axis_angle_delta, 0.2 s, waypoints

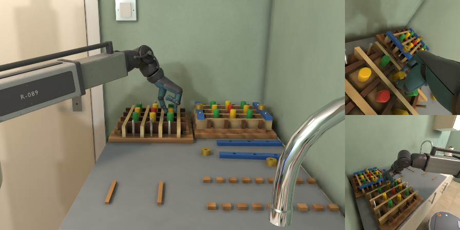R 682 364 1005, 0 1 -100, 100 -2 0, 4, tips 15 30 122, 16 65 123, 7 33 70, -8 29 65, -17 31 57. Base. Camera 367 -769 1338, 26 92 -29, 96 -27 1

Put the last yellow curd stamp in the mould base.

position: 0.2 -0.2 1.7; rotation: -0.12 -0.07 0.99 0.5; gripper: 0.4; thumb: 0.0 0.0 0.0; index: 0.0 0.1 0.0; middle: 0.0 0.0 0.0; ring: 0.0 0.0 -0.1; little: 0.0 0.0 0.0
base: 0.0 0.0 0.0
